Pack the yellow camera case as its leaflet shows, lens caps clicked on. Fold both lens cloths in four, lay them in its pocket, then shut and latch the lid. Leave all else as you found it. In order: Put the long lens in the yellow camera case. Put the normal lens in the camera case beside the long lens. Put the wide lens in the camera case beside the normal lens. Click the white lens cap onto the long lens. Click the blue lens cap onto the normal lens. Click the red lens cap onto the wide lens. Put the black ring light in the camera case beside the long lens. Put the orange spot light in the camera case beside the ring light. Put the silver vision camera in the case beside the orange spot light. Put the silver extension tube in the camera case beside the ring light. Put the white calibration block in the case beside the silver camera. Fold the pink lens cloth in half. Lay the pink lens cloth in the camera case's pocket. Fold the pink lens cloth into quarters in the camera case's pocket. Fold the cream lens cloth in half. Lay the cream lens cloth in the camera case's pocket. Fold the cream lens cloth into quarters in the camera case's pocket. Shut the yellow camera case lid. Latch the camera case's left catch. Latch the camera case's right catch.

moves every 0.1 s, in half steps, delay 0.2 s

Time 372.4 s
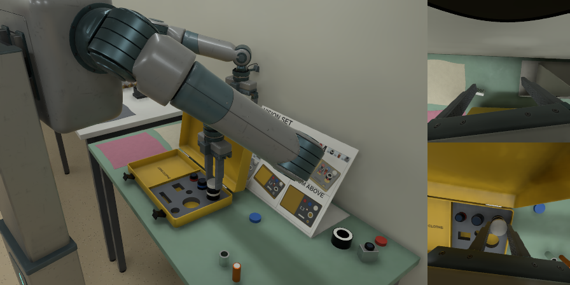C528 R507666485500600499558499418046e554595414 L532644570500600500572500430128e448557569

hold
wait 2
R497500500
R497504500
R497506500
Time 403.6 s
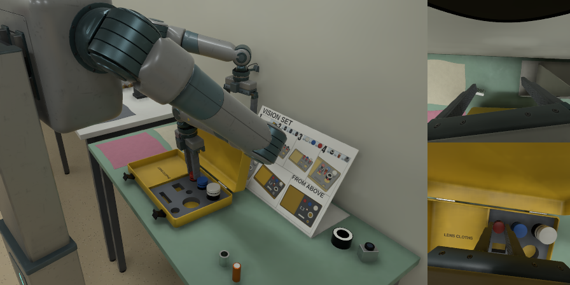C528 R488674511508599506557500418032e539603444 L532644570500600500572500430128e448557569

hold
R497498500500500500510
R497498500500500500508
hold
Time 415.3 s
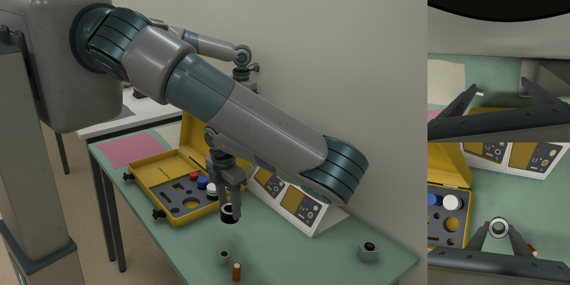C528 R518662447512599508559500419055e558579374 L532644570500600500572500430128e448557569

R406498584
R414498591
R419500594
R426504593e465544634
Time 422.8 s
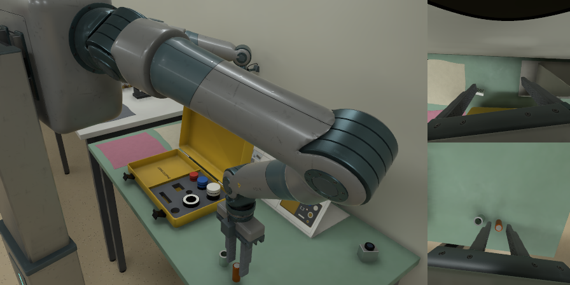C528 R524674404500600500558500418043e550554343 L532644570500600500572500430128e448557569

hold
hold
R497498500499500498460
R497498500499500498460
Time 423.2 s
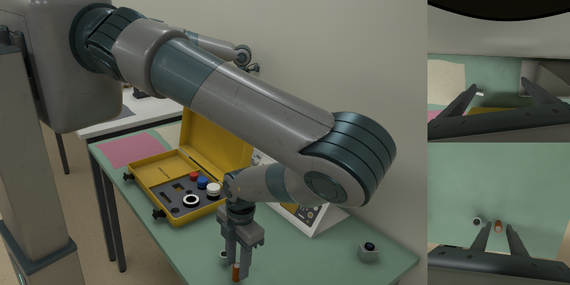C528 R524676404500600500558500418043e551555343 L532644570500600500572500430128e448557569

R497498500500500500462
R497498500500500500500
hold
hold
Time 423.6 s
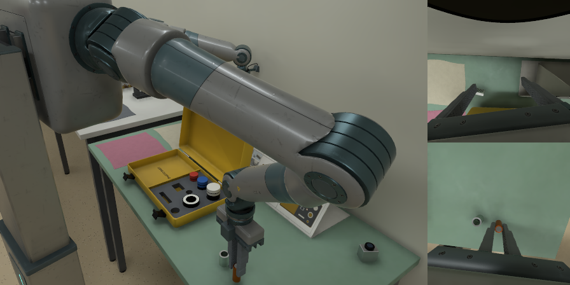C528 R524676404500600500558500418021e551556344 L532644570500600500572500430128e448557569

R498490501
R501478504
R503456507
R506440513
R505428535
R504428559
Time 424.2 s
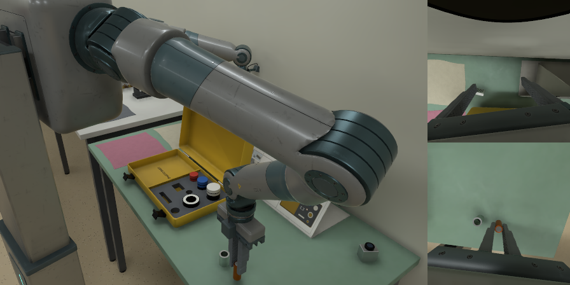C528 R524673405500600500558500418021e550554343 L532644570500600500572500430128e448557569

R500444585
R493462606e539548574
R485478618
R478486621
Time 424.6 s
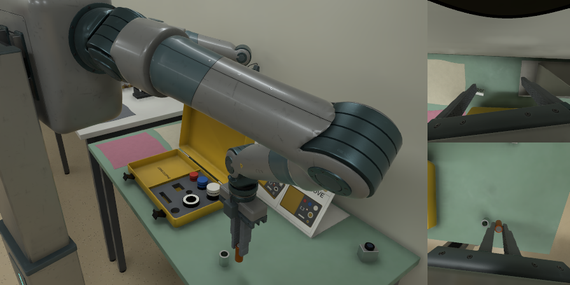C528 R525662414500600500558500418021e553554347 L532644570500600500572500430128e448557569

R466490620
R455492619
R444492615
R436494611
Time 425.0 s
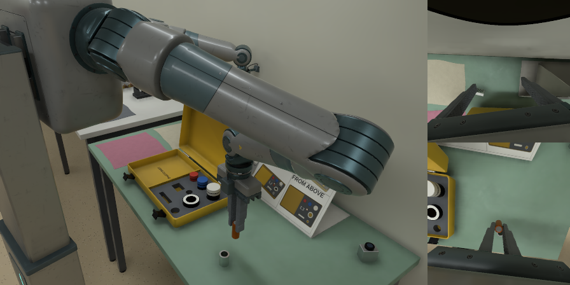C528 R522660433500600500558500418021e559566364 L532644570500600500572500430128e448557569

R431496608e510572639
R428498605
R427498603
R427498603
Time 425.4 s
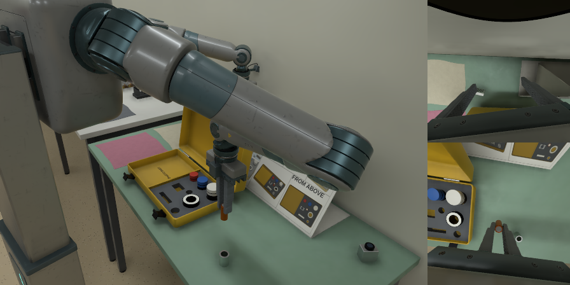C528 R513660450500600500558500418021e561578385 L532644570500600500572500430128e448557569

R427496603
R427496603
R427496603
R425496605
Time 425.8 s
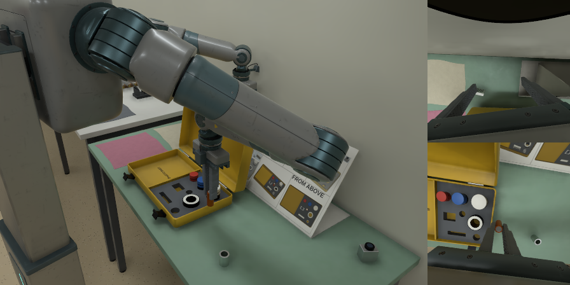C528 R502660466500600500558500418021e559588407 L532644570500600500572500430128e448557569

R425498605
R430502598
R444520577
R462536552
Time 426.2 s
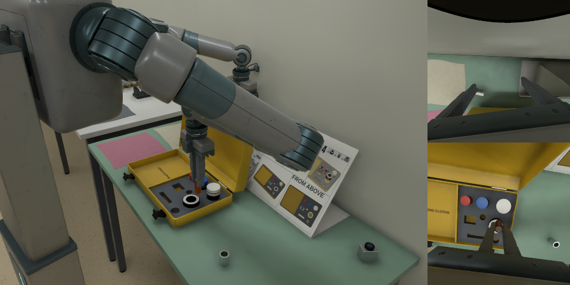C528 R491660482500600500558500418021e552594428 L532644570500600500572500430128e448557569

R479544528
R489538512
R497526503
R497512500
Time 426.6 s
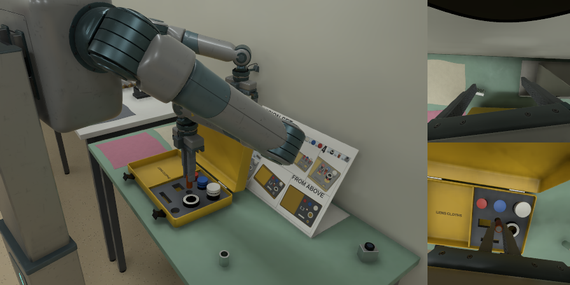C528 R485665491500600499558499418021e547598434 L531644570500600500572500430128e448557569

hold
hold
hold
hold
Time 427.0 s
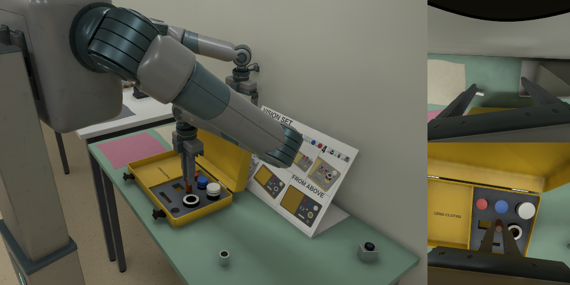C528 R485667491500600500558500418021e547599433 L532644570500600500572500430128e448557569

R499502498
R499504498
R499508498
R499510498
R499512498
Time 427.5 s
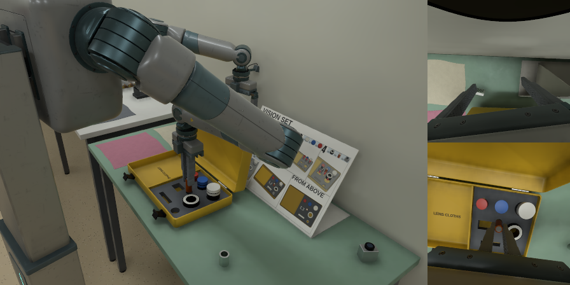C528 R485668491500600500558500418021e547599433 L532644570500600500572500430128e448557569

R499512498
R499512498
R499512498
R497512500
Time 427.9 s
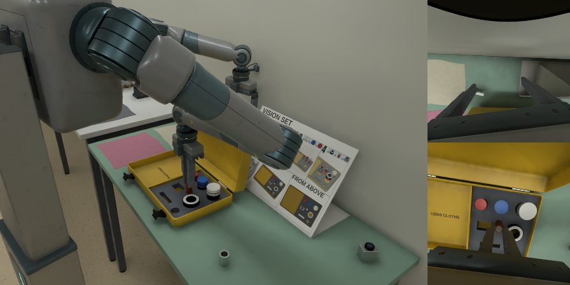C528 R485670491500600500558500418021e546599433 L532644570500600500572500430128e448557569

R497512500
R497512500
R499512498
R500512500
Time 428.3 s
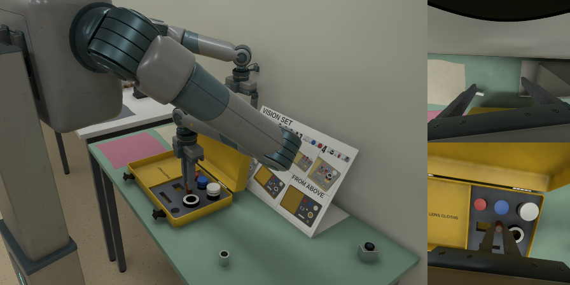C528 R485672491500600500558500418021e546600432 L532644570500600500572500430128e448557569

R500510500
R497508500
R499498498
hold
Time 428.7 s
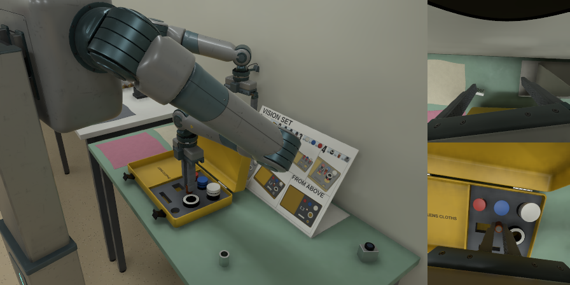C528 R485674491500600500558500418021e546601432 L532644570500600500572500430128e448557569

hold
hold
hold
hold
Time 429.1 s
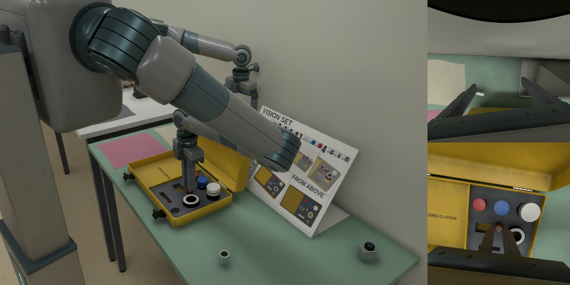C528 R486674491500600500558500418021e546601432 L532644570500600500572500430128e448557569

R497498500500500500510
hold
hold
hold
hold
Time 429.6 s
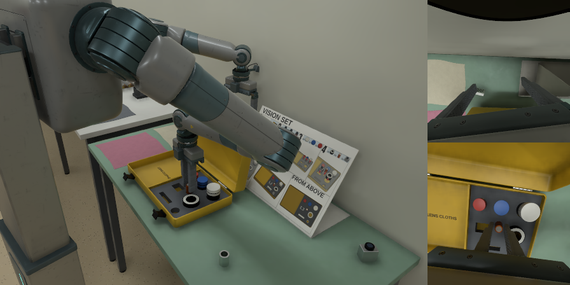C528 R485674491500600500558500418031e546601432 L532644570500600500572500430128e448557569

hold
R499490498
R499478498
R500456497
R505442493
R524444473500504500500
R547458447500506500503
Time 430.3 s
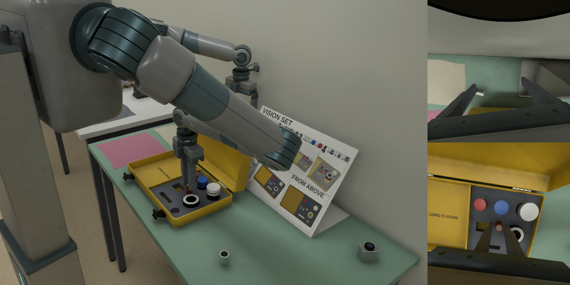C528 R486670491500600500558500418031e547599433 L532644570500600500572500430128e448557569

R566474426500508500500
R579486413500510500500
R583494409500510500500
R585496408499510498503
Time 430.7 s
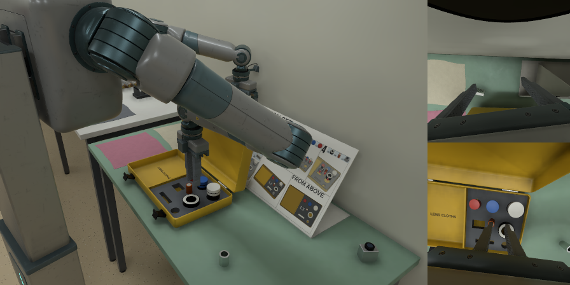C528 R493664483500600500555500417034e554593421 L532644570500600500572500430128e448557569

R585496408499510498500
R583496409499510498500
R582496410500510500500
R582496410500510500500
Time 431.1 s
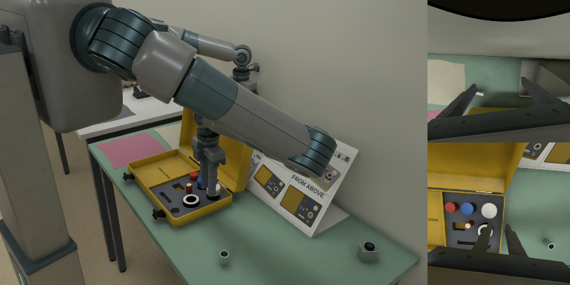C528 R506663469500600500551500414037e560586401 L532644570500600500572500430128e448557569

R580496409500512500500
R582498407499512498504
R583498409499512498500
R585496408499510498500
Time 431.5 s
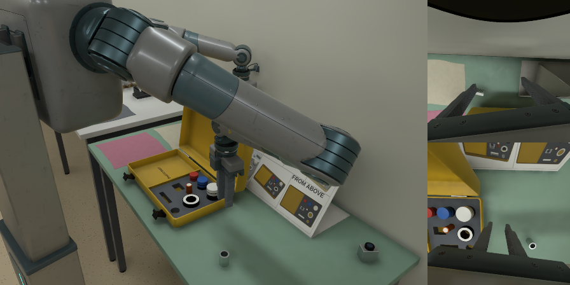C528 R518663457500600500546500411037e561578386 L532644570500600500572500430128e448557569

R585496408500510500500
R586496409500510500500
R587496414500512500500
R589496420499512498504
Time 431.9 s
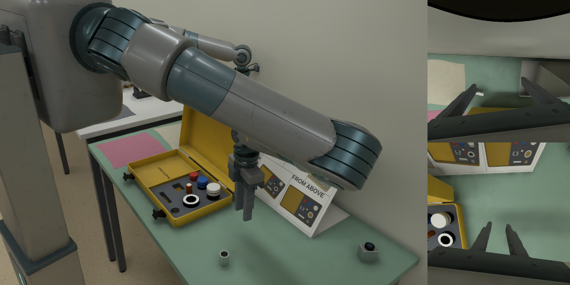C528 R533663441500600500540500408041e560565364 L532644570500600500572500430128e448557569

R593498427499512498500
R598498433502512499505
R607500441502512499500
R612500450502512499500
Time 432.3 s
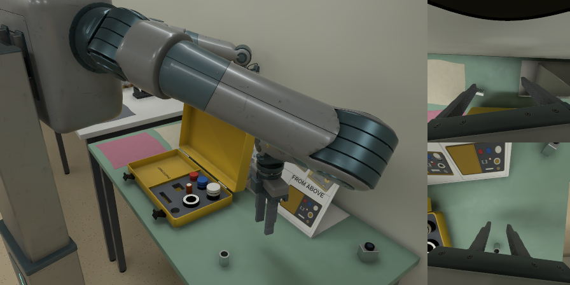C528 R545663430500600500535500406045e557557355 L532644570500600500572500430128e448557569

R616500462499514498500
R618500474499516498500
R619502488499516498500
R621504497502516499503
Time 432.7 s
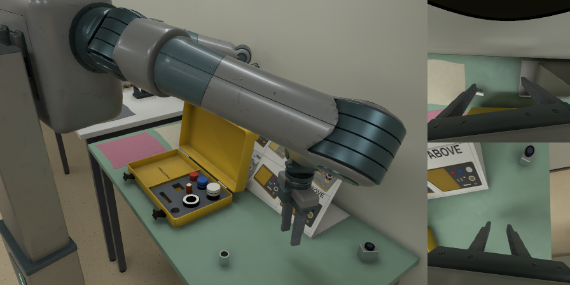C528 R565663421500600500528500404046e555551349 L532644570500600500572500430128e448557569

R620504505502516499500e520512538
R623504511500516497500
R621504515499516498500
R620504518499514498500
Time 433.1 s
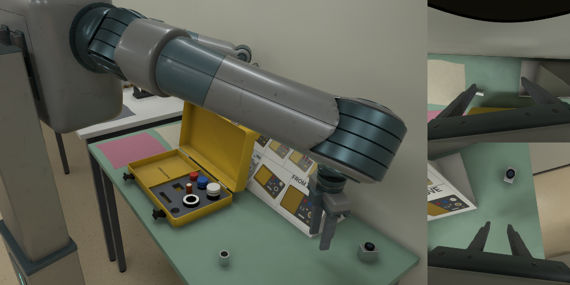C528 R584664420500600500519500402049e558553353 L532644570500600500572500430128e448557569

R618504518499514498500
R613504519500514497500
R601508516500514497500
R584512514500512497500
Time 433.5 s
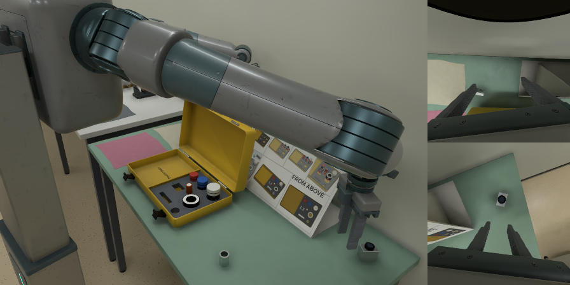C528 R601665423500600500513500401049e561556360 L532644570500600500572500430128e448557569

R559518509
R532520505
R514516501
hold
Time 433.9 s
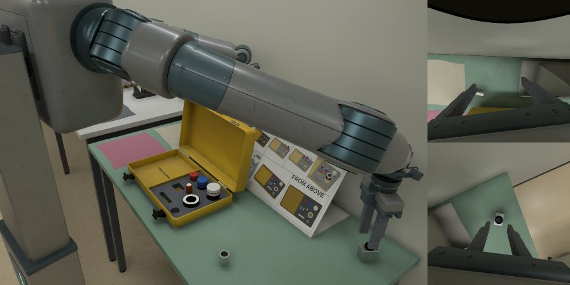C528 R616668425500600500506500400049e563560369 L532644570500600500572500430128e448557569

hold
hold
hold
hold
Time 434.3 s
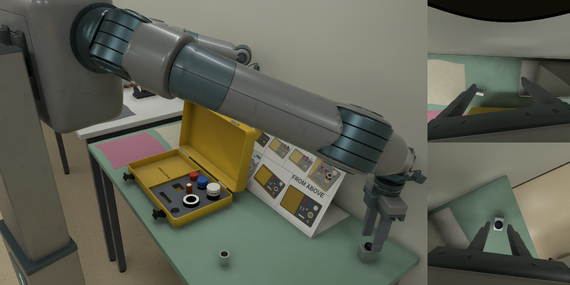C528 R618670425500600500505500400049e564562371 L532644570500600500572500430128e448557569

hold
R498496501
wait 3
R496498501
R496502501
R496510501
R497518500500502500500
R497526500
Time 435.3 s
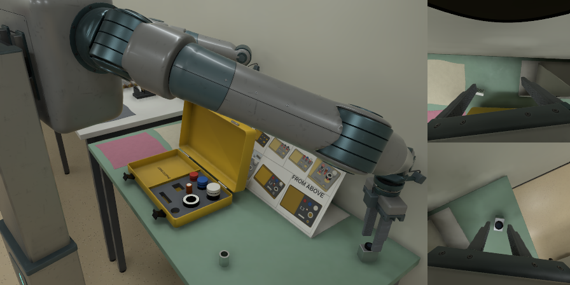C528 R618671426501600500505500400049e564562372 L532644570500600500572500430128e448557569

R496530501
R494530499
R494526499
R497520500500500500500
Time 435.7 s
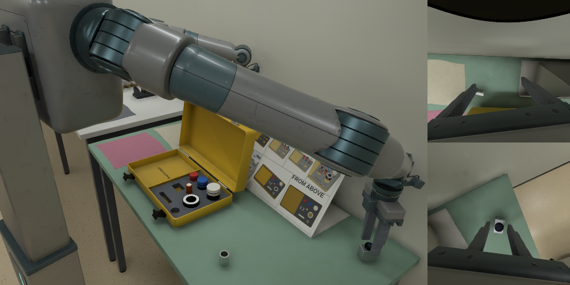C528 R618675426500600500505500400049e564565374 L532644570500600500572500430128e448557569

R497512500
R496506501
hold
hold
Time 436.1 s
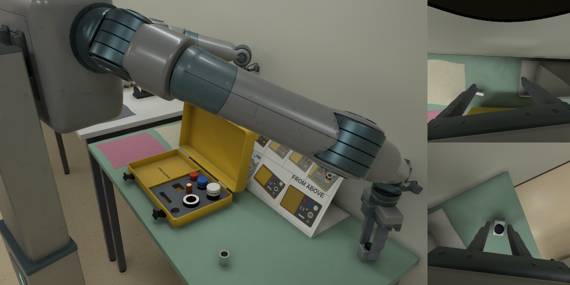C528 R618678426500600500505500400049e563567375 L532644570500600500572500430128e448557569

R497498500
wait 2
R497496500500500500460
R497496500500500500460
R497496500500500500470
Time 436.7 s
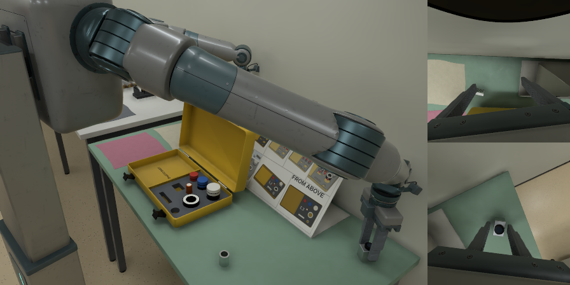C528 R618679426500600500505500400030e563567375 L532644570500600500572500430128e448557569

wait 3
R496488498
R493476498
R492456496
R485438494
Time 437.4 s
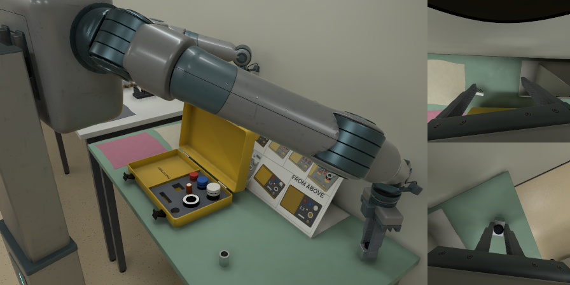C528 R617678426500600500505500400029e563567375 L532644570500600500572500430128e448557569

R470424488500504500500
R449418485500506500500
R422434481500510500500
R401454477501514502500
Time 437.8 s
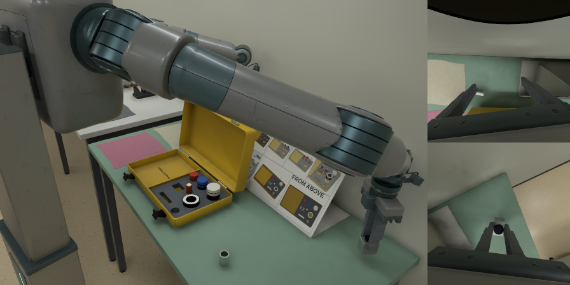C528 R615669424500600500504500400029e563562370 L532644570500600500572500430128e448557569

R387472476501516502500
R379482475501518502500
R377486476500518503500
R378488480500518503500
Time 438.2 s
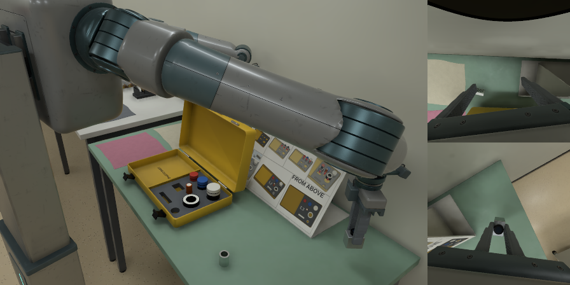C528 R601662421501600500497500400029e560555359 L532644570500600500572500430128e448557569

R378490486500520503500
R376490493500520500500
R373490503500520500500
R375490511500522500500
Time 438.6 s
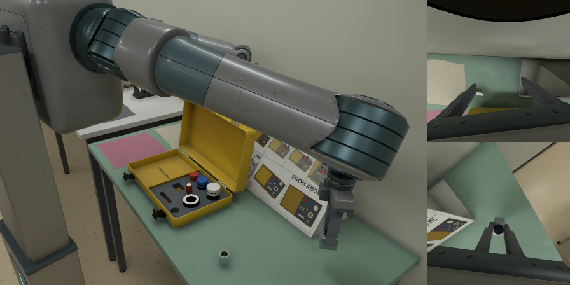C528 R582661418500600500487500401029e556550350 L532644570500600500572500430128e448557569

R377490523501522502500
R380492533501524502500e506514513
R383492543501524502500e511524527
R387494551500526500500e517534537
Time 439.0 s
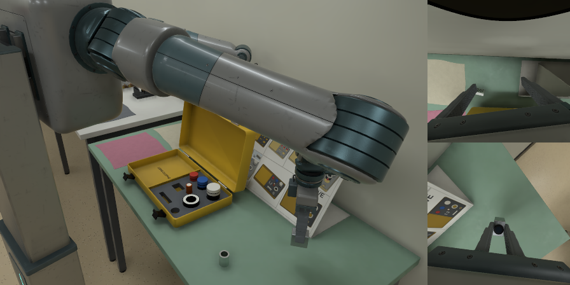C528 R564660420501600500475500403029e554549347 L532644570500600500572500430128e448557569

R391494556500526500500
R393494562500524500500
R394494563500524500500
R395496565500524503500
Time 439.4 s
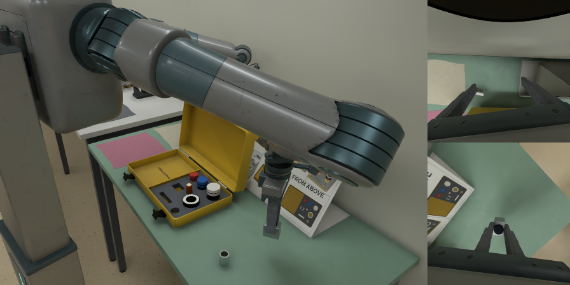C528 R546659428501600500462500408029e556554351 L532644570500600500572500430128e448557569

R397496566500524503500
R397496566500524500500
R398494568500524500500
R399496569500524500500
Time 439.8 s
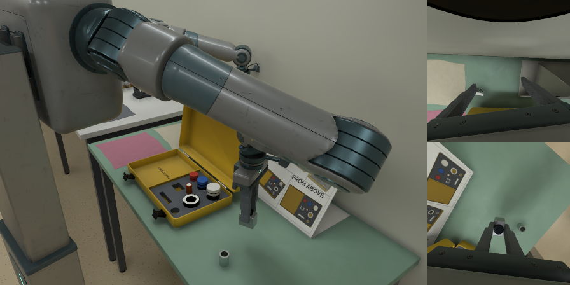C528 R531659438500600500450500413029e559564361 L532644570500600500572500430128e448557569

R400496571500524500500e500582611
R401496575500524500500
R405496580500522500500
R409496582500520500500
